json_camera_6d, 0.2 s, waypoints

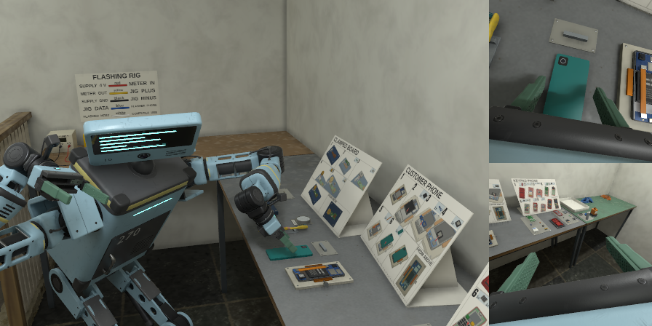R -354 78 1039, 83 41 -38, -38 -8 -92, 110. L 145 260 1530, 63 70 34, 19 28 -94, 78. Base. Camera 1540, -3 -96 -29
{"right": {"position": [-0.354, 0.078, 1.039], "rotation": [0.402, -0.911, -0.091, -0.385, -0.078, -0.920], "gripper": 0.110}, "left": {"position": [0.145, 0.260, 1.530], "rotation": [0.755, -0.655, -0.043, 0.192, 0.282, -0.940], "gripper": 0.078}, "base": [0.000, 0.000, 0.000]}

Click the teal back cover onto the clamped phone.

{"right": {"position": [-0.354, 0.079, 1.039], "rotation": [0.403, -0.911, -0.092, -0.385, -0.078, -0.919], "gripper": 0.110}, "left": {"position": [0.145, 0.267, 1.534], "rotation": [0.756, -0.653, -0.042, 0.195, 0.286, -0.938], "gripper": 0.078}, "base": [0.000, 0.000, 0.000]}
